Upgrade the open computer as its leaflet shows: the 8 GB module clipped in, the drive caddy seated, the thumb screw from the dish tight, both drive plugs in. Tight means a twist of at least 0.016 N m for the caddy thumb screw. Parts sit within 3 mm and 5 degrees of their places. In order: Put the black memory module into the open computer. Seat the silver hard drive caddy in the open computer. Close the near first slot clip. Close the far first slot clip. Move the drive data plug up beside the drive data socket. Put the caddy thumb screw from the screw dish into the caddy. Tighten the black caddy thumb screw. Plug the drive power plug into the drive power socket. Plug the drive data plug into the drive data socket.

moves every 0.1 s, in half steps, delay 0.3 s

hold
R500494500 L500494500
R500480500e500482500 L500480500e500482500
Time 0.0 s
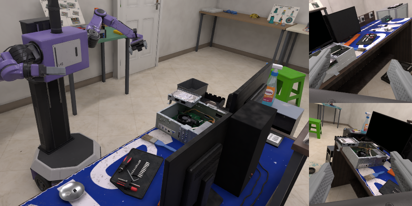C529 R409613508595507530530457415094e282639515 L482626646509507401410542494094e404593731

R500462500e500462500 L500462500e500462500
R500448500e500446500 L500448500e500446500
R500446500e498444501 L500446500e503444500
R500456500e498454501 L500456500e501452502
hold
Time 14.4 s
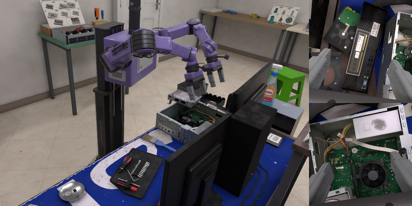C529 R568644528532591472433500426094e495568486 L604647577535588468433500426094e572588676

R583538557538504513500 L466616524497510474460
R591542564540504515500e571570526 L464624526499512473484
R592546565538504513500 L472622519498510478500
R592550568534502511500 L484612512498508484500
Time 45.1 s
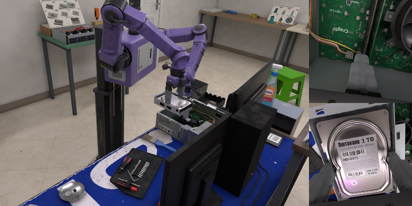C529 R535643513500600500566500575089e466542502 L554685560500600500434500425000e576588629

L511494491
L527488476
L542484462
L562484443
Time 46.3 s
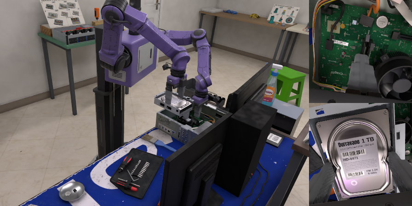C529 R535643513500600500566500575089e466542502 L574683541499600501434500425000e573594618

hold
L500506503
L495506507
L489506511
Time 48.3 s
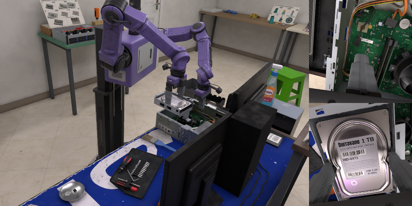C529 R535643513500600500566500575089e466542502 L580672553511599512434516426000e572583622

hold
hold
L498510494498502501521
L497524487497504502500
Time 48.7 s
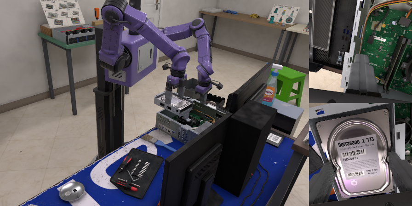C529 R535643513500600500566500575089e466542502 L582668556515597517435523427000e571579623

L494548477495506504500
L493570472494508505500
L498586478494508505500e507550477
L504592492
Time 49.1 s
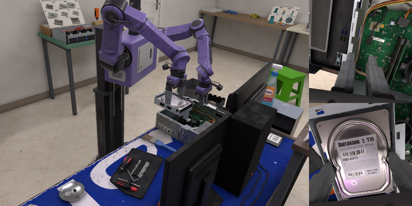C529 R535643513500600500566500575089e466542502 L581670555514598516434521428021e571580623

L508582504
L509568511
L509548511
L507534509
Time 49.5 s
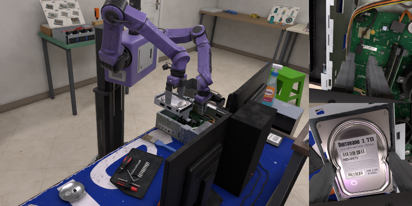C529 R535643513500600500566500575089e466542502 L581683552512598513431518430021e572588619

L505522506
L504514505
hold
hold
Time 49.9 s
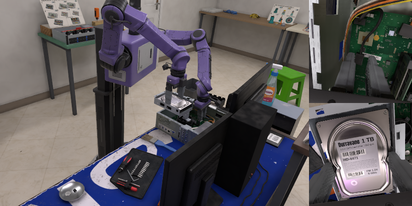C529 R535643513500600500566500575089e466542502 L583691553512598513431518430021e573593618

hold
L500500500500500500496
hold
L500500500500500500496
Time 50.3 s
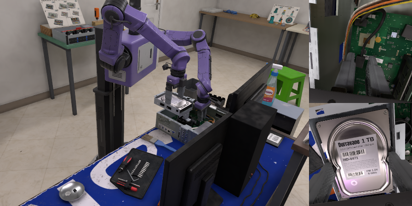C529 R535643513500600500566500575089e466542502 L583693554512598513431518430021e574594618

hold
L498500501500500500496
hold
L498500501500500500496
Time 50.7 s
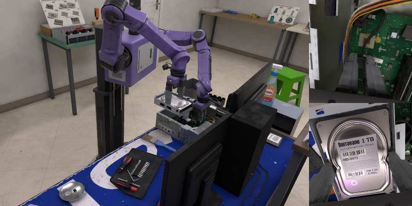C529 R535643513500600500566500575089e466542502 L583693554512598513431518430013e574594618

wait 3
L499490498
R500498503 L498478497
R504502512 L498458491498500501500
R513508526 L502440486495500504500
R528518549501500502500e551502516 L515428473491498507500
R544528572e574504526 L529424462484496515500
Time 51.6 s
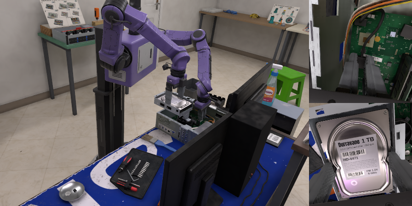C529 R535644513500600500566500575089e466542502 L583691554512598513431518430013e573594618

R558536590e594508538 L544428453477492523500
R565540599e601512551 L552434449469490529500
R569536601e597518556 L553448451463490537500
R569532598e592522555 L549460456457488539500
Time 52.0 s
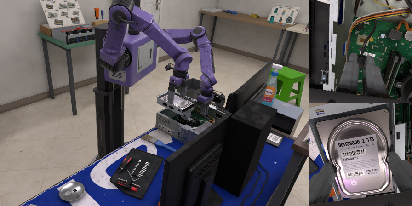C529 R540647521500600500566500575089e473542504 L585680549507599507431510428013e574590620

R570524590 L541474468462490535500
R574520584 L530482479470492526500
R576516580 L517490489
R575516576
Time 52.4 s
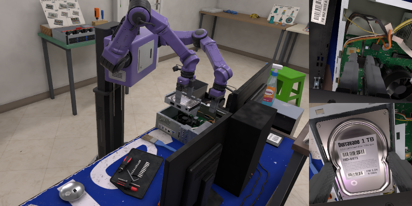C529 R551654536499600500566501575089e489544513 L593672541487598488436483425013e576594624

R563524565
R550536547
R531544529
R518546514
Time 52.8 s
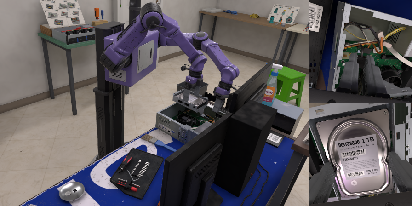C529 R563657549499600500566501575089e501549522 L596670539479595478440470426013e578599627

R507544505e525526503
R501540502
R498532501
R498522501
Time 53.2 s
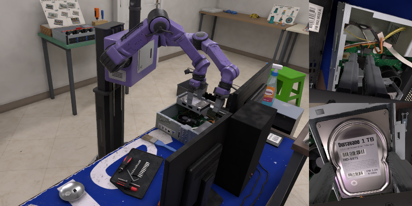C529 R568664554499600500566500575089e509555527 L596670539479595478440470426013e578599627

hold
hold
hold
hold
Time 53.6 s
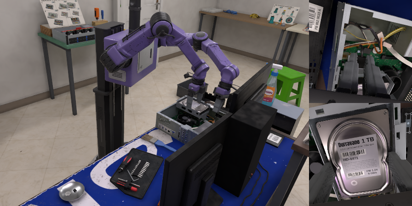C529 R568670554500600500566500575089e512559527 L596670539479595478440470426013e578599627

R500498500
R500502500
R500506500
R500508500
R500510500
R498512501
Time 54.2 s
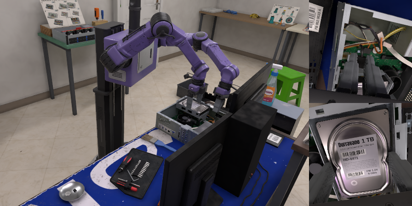C529 R568671554500600500566500575089e513559527 L596670539479595478440470426013e578599627

R498512501
R498508501
hold
hold
